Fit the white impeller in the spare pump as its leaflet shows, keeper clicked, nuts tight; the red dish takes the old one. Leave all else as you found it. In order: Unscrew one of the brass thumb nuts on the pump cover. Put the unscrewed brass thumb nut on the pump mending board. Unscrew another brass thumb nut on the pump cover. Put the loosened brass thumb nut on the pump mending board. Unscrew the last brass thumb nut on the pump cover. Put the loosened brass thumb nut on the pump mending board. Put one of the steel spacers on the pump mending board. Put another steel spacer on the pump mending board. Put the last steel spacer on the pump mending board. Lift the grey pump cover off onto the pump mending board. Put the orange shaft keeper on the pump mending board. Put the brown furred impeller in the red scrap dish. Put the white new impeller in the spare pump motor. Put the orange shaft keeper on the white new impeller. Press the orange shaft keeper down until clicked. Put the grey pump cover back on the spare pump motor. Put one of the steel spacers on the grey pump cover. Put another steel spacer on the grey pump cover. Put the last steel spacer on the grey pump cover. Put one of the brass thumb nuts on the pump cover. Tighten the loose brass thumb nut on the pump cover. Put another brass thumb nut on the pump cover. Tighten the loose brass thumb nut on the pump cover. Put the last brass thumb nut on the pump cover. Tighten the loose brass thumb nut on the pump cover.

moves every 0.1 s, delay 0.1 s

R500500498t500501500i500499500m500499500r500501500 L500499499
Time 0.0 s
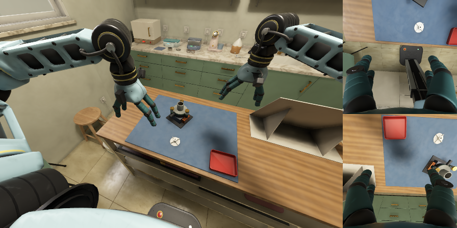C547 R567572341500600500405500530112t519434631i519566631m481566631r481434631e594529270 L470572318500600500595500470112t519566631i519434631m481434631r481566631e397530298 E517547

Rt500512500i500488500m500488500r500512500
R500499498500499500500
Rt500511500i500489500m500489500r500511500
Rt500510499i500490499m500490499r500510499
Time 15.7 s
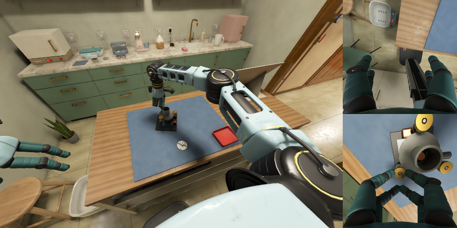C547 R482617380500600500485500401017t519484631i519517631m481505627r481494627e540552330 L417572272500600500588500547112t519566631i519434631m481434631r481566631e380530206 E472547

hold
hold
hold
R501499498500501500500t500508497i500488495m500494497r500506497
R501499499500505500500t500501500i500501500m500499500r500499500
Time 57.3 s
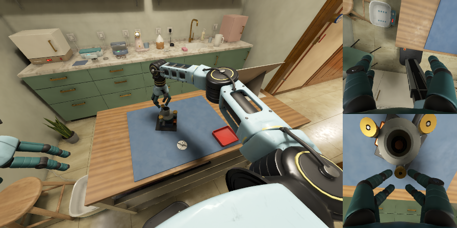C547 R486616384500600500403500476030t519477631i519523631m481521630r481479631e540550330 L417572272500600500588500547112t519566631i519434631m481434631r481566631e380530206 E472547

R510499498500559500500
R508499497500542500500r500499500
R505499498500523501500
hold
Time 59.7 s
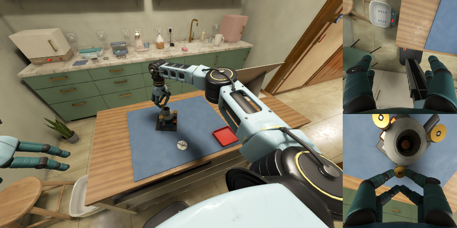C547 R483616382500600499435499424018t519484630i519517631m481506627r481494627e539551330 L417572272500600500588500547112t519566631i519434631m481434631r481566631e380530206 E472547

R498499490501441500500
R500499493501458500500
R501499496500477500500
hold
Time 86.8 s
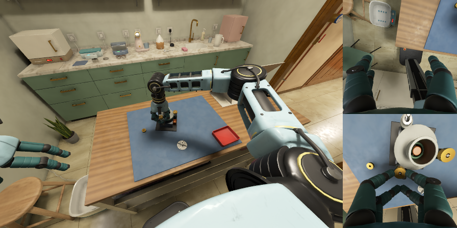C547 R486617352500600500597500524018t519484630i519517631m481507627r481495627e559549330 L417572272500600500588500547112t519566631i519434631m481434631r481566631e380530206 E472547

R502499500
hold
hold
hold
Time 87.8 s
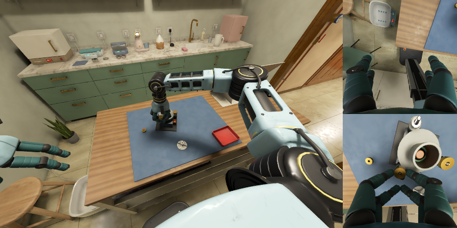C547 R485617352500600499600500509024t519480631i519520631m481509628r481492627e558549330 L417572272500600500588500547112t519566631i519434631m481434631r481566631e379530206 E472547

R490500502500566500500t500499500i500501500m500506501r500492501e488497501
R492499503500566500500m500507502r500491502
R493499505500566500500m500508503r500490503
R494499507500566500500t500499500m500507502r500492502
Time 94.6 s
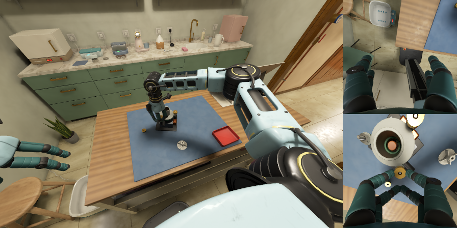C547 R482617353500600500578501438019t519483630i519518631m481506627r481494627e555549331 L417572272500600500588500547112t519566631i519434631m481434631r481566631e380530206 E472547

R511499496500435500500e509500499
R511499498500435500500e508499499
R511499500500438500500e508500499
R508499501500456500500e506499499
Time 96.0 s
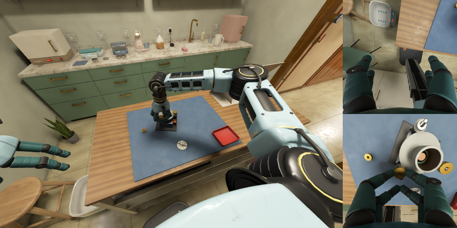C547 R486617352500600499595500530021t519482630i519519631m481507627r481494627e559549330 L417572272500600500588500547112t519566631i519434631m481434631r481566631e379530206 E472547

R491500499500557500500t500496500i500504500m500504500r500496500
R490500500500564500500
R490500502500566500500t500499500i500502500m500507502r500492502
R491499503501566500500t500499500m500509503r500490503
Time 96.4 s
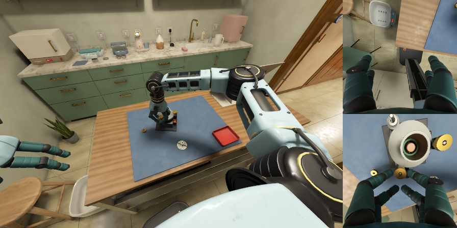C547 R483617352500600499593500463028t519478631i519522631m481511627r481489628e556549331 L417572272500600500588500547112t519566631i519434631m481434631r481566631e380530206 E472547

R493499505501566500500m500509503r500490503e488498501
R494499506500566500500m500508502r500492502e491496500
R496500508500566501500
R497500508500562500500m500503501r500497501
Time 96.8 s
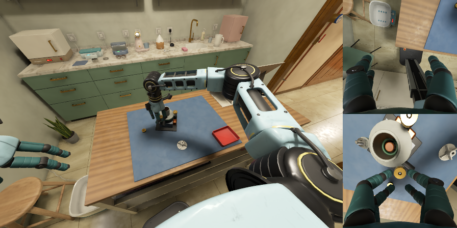C547 R481617355500600500541500409028t519478631i519522631m481521630r481480630e553548331 L417572272500600500588500547112t519566631i519434631m481434631r481566631e380530206 E472547

R499500506500544500500m500502501
R500499503500524500500
Rr500499500
hold
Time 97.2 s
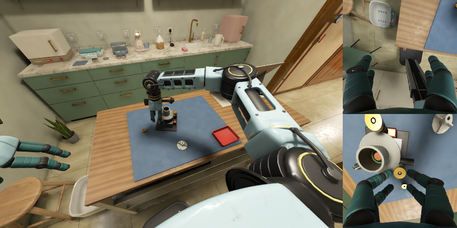C547 R480617356500600500503500400028t519478631i519522631m481523631r481478631e552548331 L417572272500600500588500547112t519566631i519434631m481434631r481566631e380530206 E472547

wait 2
R501500499500499500500t500504501i500495500m500495500r500505500
hold
R501500499500498500500t500504500i500495500m500495500
R501499499500498500500t500505500i500495500m500495500r500505500
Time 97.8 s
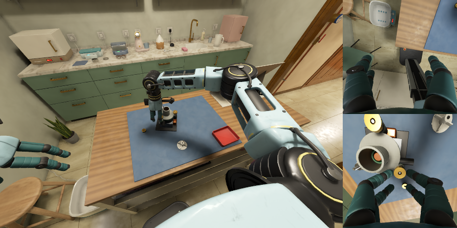C547 R480617356500600500503500400022t519481631i519519631m481519631r481481631e552548331 L417572272500600500588500547112t519566631i519434631m481434631r481566631e380530206 E472547

R501499499500497500500t500504499i500495499m500496499r500504499
R501499498500494500500t500508497i500488496m500489496r500510496
R502500495500478500500t500512495i500481492m500484493r500516493
R503499492501458500500t500512495i500480491m500484493r500515493
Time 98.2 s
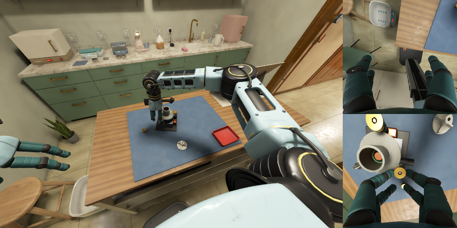C547 R480617356500600500509500400019t519483631i519518631m481512629r481488629e552548331 L417572272500600500588500547112t519566631i519434631m481434631r481566631e380530206 E472547

R504499490501444500500t500513495i500479491m500488495r500512495
R506499490500437500500m500492496
R508499492500436500500
R509499493500435500500e509499499
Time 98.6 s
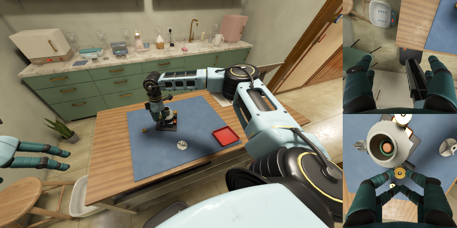C547 R481617353500600500565500424018t519483631i519517631m481506627r481494627e554549331 L417572272500600500588500547112t519566631i519434631m481434631r481566631e380530206 E472547

R510499495500435500500e509499499
R511499497500435500500e509499499
R511499499500435500500e509501499
R511499500500438500500e508501499
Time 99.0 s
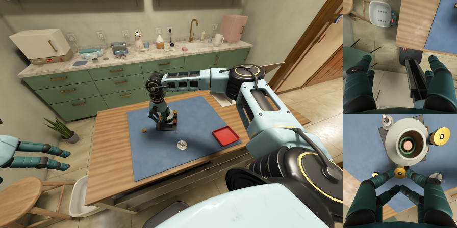C547 R484617352500600500599500489018t519484631i519517631m481506627r481494627e558549331 L417572272500600500588500547112t519566631i519434631m481434631r481566631e379530206 E472547

R508499501500456500500
R504499500500476500500
hold
hold
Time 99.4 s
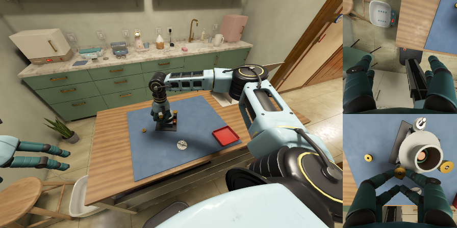C547 R487617352500600499593500536018t519484631i519517631m481506627r481494627e559549330 L417572272500600500588500547112t519566631i519434631m481434631r481566631e379530206 E472547

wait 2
Rt500507498i500489496m500496498r500504498
R499499499500505500500t500499500i500499500m500501500r500501500
R497499499500522500500t500498500i500502500m500502500r500498500
R494499499500542500500t500496500i500504500m500504500r500496500
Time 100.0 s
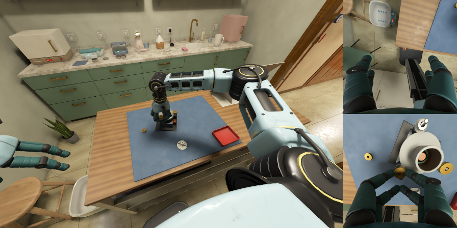C547 R486617352500600499594500534020t519482631i519519631m481507628r481494627e559549330 L417572272500600500588500547112t519566631i519434631m481434631r481566631e379530206 E472547

R491500499500557500500t500495500i500505500m500509502r500490502
R490500500500564500500t500494500i500505500m500511503r500489503
R490500501500566500500t500498500i500502500m500511503r500489503
R492499503501566500500m500508502r500492502e488497501
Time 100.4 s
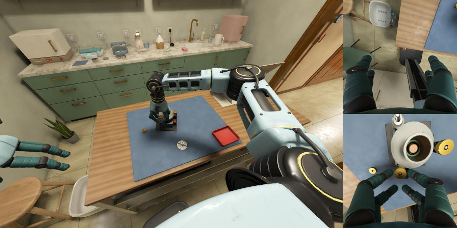C547 R484617352500600499596500472031t519477631i519523631m481516629r481485629e556549331 L417572272500600500588500547112t519566631i519434631m481434631r481566631e380530206 E472547

R493499505501566500500i500499500e488497501
R494499507500566500500r500497501e490495500
R495499508500566501500m500502500e489498501
R497499509500562500500
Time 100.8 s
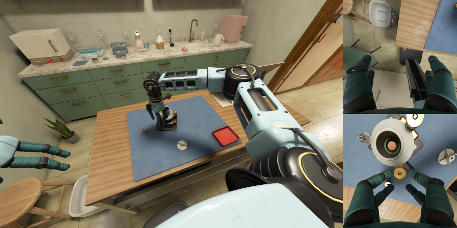C547 R481617354500600500549500413030t519477631i519523631m481521631r481479631e553548331 L417572272500600500588500547112t519566631i519434631m481434631r481566631e380530206 E472547

R499499507500544500500r500499500
R500500503500524500500
hold
hold
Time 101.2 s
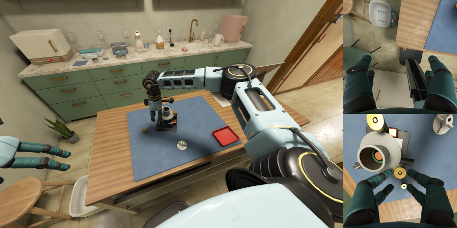C547 R480617356500600500503500400030t519477631i519523631m481522631r481478631e551548331 L417572272500600500588500547112t519566631i519434631m481434631r481566631e380531206 E472547

hold
hold
R501499499500499500500t500505500i500494500m500496500r500505500
hold
R501499499500498500500m500496500
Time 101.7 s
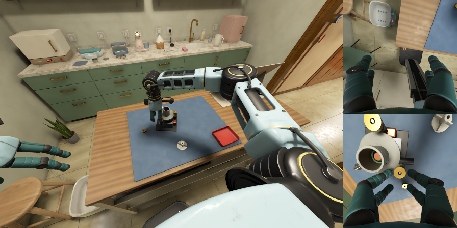C547 R480617356500600500503500400025t519479631i519521631m481521631r481479631e551548331 L417572272500600500588500547112t519566631i519434631m481434631r481566631e380531206 E472547

R501499499500498500500t500499500i500499499m500496500r500505500
R501500499500497500500t500499500i500499499m500496500
R501500498500494500500m500496500
R502500495500478500500t500505499i500491498m500495499r500505498
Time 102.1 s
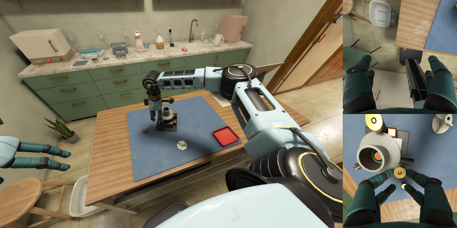C547 R480617356500600500506500400024t519480631i519520631m481517631r481484631e551548331 L417572272500600500588500547112t519566631i519434631m481434631r481566631e380531206 E472547

R503499492501458500500t500509498i500486496m500491497r500510496
R505499491501444500500t500511496i500482494m500488495r500513494
R506499491500437500500t500511496i500482493m500488495r500512495
R508499492500436500500t500512495i500480492m500491495r500509495
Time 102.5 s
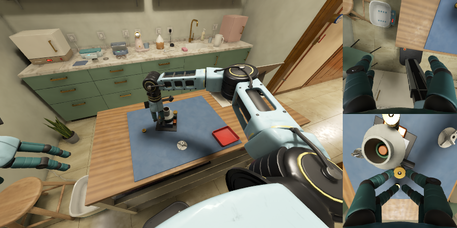C547 R481617354500600501550501413018t519483631i519517631m481508628r481494627e553549331 L417572272500600500588500547112t519566631i519434631m481434631r481566631e380531206 E472547

R509499493500435500500
R510499495500435500500r500507497
R511499497500435500500e508498499
R511499499500435500500
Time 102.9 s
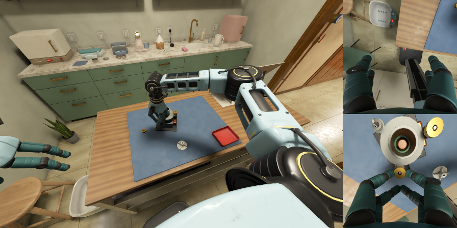C547 R484617352500600500596500471018t519483630i519517631m481507627r481495627e557549331 L417572272500600500588500547112t519566631i519434631m481434631r481566631e379531206 E472547

R510499501500438500500
R507499501500455500500
hold
hold
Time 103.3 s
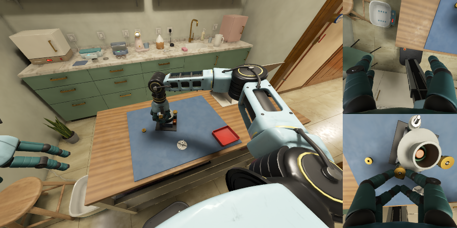C547 R486617352500600500594500533018t519483630i519517631m481507627r481495627e559549330 L417572272500600500588500547112t519566631i519434631m481434631r481566631e379530207 E472547

hold
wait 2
Rt500505498i500489496m500497498r500503498
R499499500500505501500t500501500i500501500m500501500r500501500
R496499499500523501500t500498500i500502500m500502500r500498500
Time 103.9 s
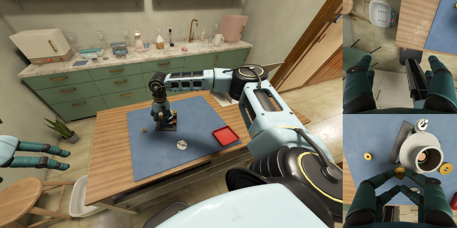C547 R487617352500600500593500537019t519483630i519517631m481507627r481495627e559549330 L417572272500600500588500547112t519566631i519434631m481434631r481566631e379530207 E472547

R493499498500543500500t500496500i500504500m500504500r500496500
R491499499500558500500t500496500i500503500r500495500
R490500500500564500500
R491500502500566500500t500501500i500501500e488497501
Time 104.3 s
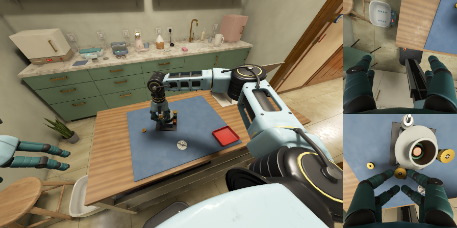C547 R484616352500600500600500490027t519479630i519522631m481511627r481491627e557549330 L417572272500600500588500547112t519566631i519434631m481434631r481566631e380530206 E472547

R492499503500566500500t500500501m500507502r500492502
R493499505500566500500t500499500m500508503r500490503
R493499507500566500500m500509503r500490503
R495499508500566500500t500499500r500493502
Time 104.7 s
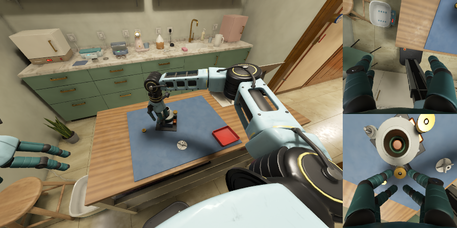C547 R481617354500600500565500424028t519478631i519522631m481517629r481484629e553548331 L417572272500600500588500547112t519566631i519434631m481434631r481566631e380530206 E472547

R497499508500562500500
R499499506501544500500m500503501r500497501
R500500503501524500500
hold
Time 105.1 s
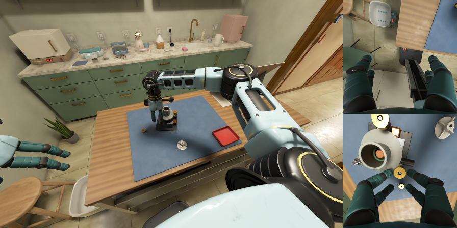C547 R480617356500600500507500400028t519478631i519522631m481521631r481478631e552548331 L417572272500600500588500547112t519566631i519434631m481434631r481566631e380530206 E472547

hold
hold
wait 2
R501499499500499501500t500505500i500494500m500495500r500505500
hold
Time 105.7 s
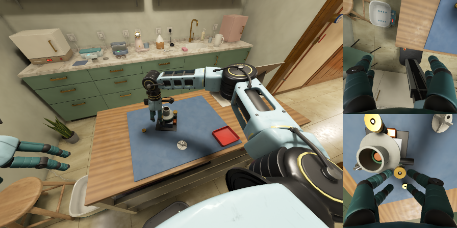C547 R480617356500600501503501400027t519479631i519522631m481522631r481478631e552548331 L417572272500600500588500547112t519566631i519434631m481434631r481566631e380530206 E472547

R501499499500498500500t500505500m500495500
R501499499500498500500t500499500i500499500m500495500r500505500
R501500498500498500500t500503499i500494498m500497499r500503499
R501500498500494500500t500508497i500487495m500490496r500510496
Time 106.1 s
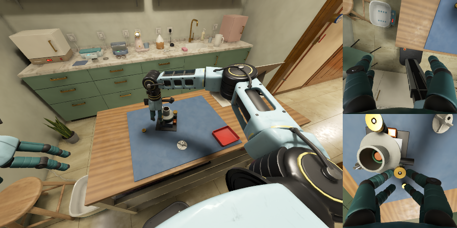C547 R480617356500600501505501400023t519481631i519519632m481516631r481484631e552548331 L417572272500600500588500547112t519566631i519434631m481434631r481566631e380530206 E472547

R502500495500477500500t500513495i500480492m500484493r500515493
R503499493500458500500t500514495i500480491m500484493r500515493
R505499491500444500500i500479491e504499500
R507499491500437500500m500493497r500507497e505499500
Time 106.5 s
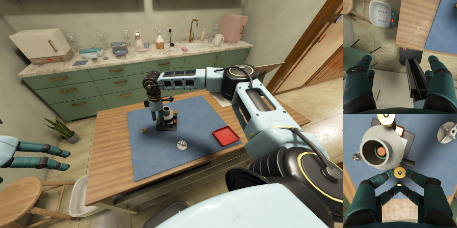C547 R481617354500600500542500409019t519483630i519517631m481506627r481494626e553549331 L417572272500600500588500547112t519566631i519434631m481434631r481566631e380530206 E472547

R509499492500436500500e508497499
R510499494500435500500
R511499496501435500500
R511499498501435500500
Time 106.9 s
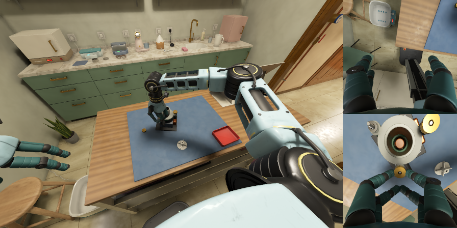C547 R483616352500600500592500462019t519483630i519517631m481506627r481494627e556548331 L417572272500600500588500547112t519566631i519434631m481434631r481566631e380530207 E472547

R511499500501435500500
R511499501500438500500
R508499502500455500500
hold
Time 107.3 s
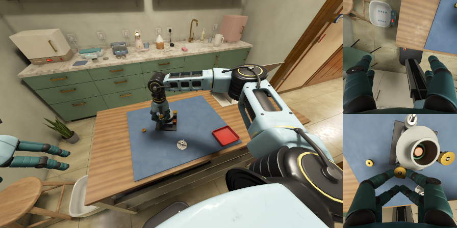C547 R486616352500600500595500530019t519483630i519517631m481506627r481494627e559549330 L416572272500600500588500547112t519566631i519434631m481434631r481566631e379530207 E472547

R501499501
hold
hold
Rt500509497i500484494m500495498r500505498
R499499500500505500500t500503499i500494498m500498499r500502499
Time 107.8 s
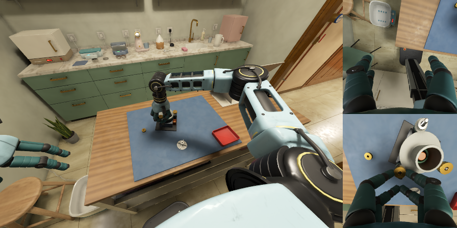C547 R487616352500600500593500537019t519483630i519518631m481506627r481494627e559549330 L416572272500600500588500547112t519566631i519434631m481434631r481566631e379530207 E472547

R496499500500523500500t500499500i500501500m500501500r500499500
R493499499500543500500t500497500i500503500m500503500r500497500
R491499500500558500500t500496500i500504500m500504500r500496500e490496501
R490499500500564500500
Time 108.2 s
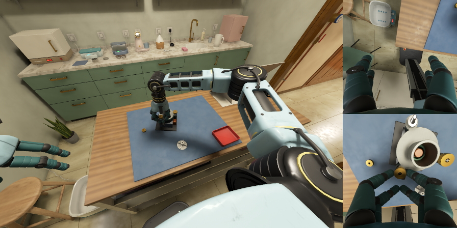C547 R485616352500600499600500500025t519480631i519521631m481508627r481491627e558549330 L417572272500600500588500547112t519566631i519434631m481434631r481566631e380530206 E472547

R490499502500566500500t500499500i500502500m500507501r500494501
R491499503501566500500t500500501m500509503r500492503
R492499505501566500500t500499500m500510503r500491503
R494499507500566500500m500508503r500492503
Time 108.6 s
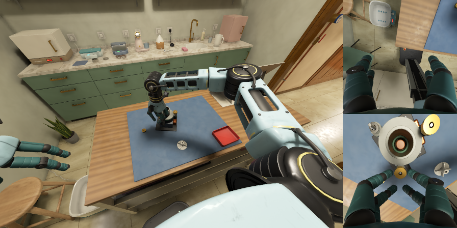C547 R482617353500600500572500431028t519478631i519522631m481516629r481484629e554548331 L417572272500600500588500547112t519566631i519434631m481434631r481566631e380530206 E472547

R496500508500566501500t500499500r500494502
R497500508500562501500m500503501
R499500506500544500500
R500499503500524500500m500502500
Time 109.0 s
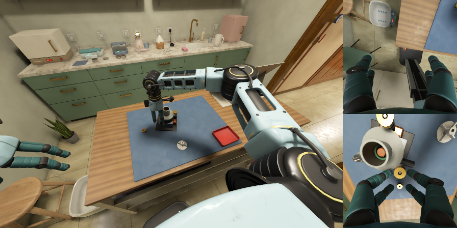C547 R480617356500600500510500401029t519477631i519522631m481521631r481478631e552549331 L417572272500600500588500547112t519566631i519434631m481434631r481566631e380530206 E472547

Rr500499500
hold
hold
hold
Rt500505500i500495500m500495500r500505500e497496500
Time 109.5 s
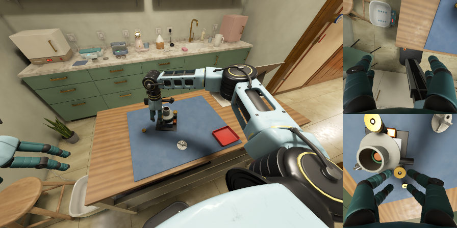C547 R480617356500600500503500400029t519477631i519522631m481523631r481478631e552549331 L417572272500600500588500547112t519566631i519434631m481434631r481566631e380530206 E472547

R501500499500499500500
R501499499500498500500t500505500i500495500
R501499499500497500500t500505500i500495500m500495500r500505500
Rt500501500i500498500m500499500r500501500
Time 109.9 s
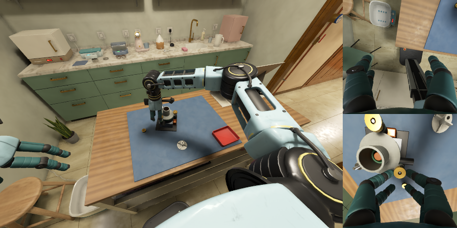C547 R480617356500600500505500400021t519482631i519519632m481518631r481483631e551548331 L417572272500600500588500547112t519566631i519434631m481434631r481566631e380530206 E472547

R501500498500495500500t500505498i500490497m500493498r500507498
R502500495501478500500t500510496i500483493m500487495r500513495
R503500492501458500500t500513494i500479490m500483492r500517492
R504499491500443500500i500480491m500487494r500513494
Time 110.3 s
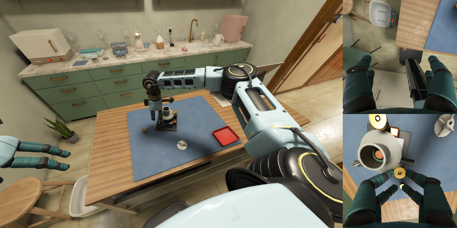C547 R480617355500600501525501403018t519483631i519517631m481507627r481493627e552548331 L417572272500600500588500547112t519566631i519434631m481434631r481566631e380530206 E472547

R506499491500437500500t500514495i500479491m500491496r500509496
R508499492500436500500
R509499493500435500500t500513496
R510499495500435500500
